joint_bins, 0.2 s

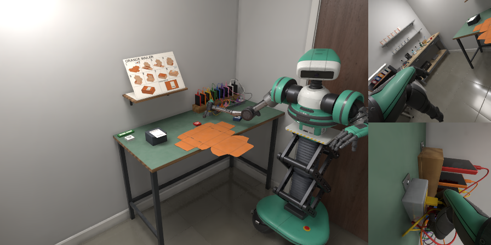R joints 24 37 66 54 -73 -70 17, 63 -841 894, -86 -5 -51, -5 -98 18, 0, tips 11 38 104, 18 60 108, 7 45 63, -10 43 56, -22 42 51. L joints 7 48 45 132 85 -97 -6, 369 344 1128, 24 -13 -96, -84 46 -27, 96, tips 15 12 123, 21 -106 124, 4 -106 125, -13 -107 122, -28 -104 102. Torso joints 272. Base. Camera 1556 757 1763, -53 -74 -42, -80 60 -4

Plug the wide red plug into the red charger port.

128 127 129 131 129 128 125 0 128 128 128 128 128 128 128 128 128 128 128 128 128 128 128 128 128 128 128 128 128 127 255 128 128 128 128 128 128 128 128 128 128 128 128 128 128 128 128 128 128 128
